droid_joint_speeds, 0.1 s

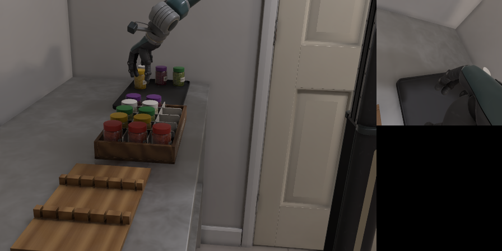R joints 68 50 -101 94 33 -72 110, 562 -275 119, 0 0 -100, 70 -71 0, 56, tips 15 11 124, 23 82 126, 6 82 125, -10 41 66, -21 39 60. Torso joints 872. Base. Camera 316 1021 446, 6 -93 -36, -100 -8 3

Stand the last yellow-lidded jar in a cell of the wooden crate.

[0.05, 0.27, -0.06, -0.40, 0.14, 0.57, -0.40, 0.41, 0.000, 0.000, 0.000, 0.000, 0.000, 0.000, 0.000, 0.000, 0.000, 0.000, 0.000, 0.000, 0.000, 0.000, 0.000, 0.000, 0.000, 0.000, 0.00]
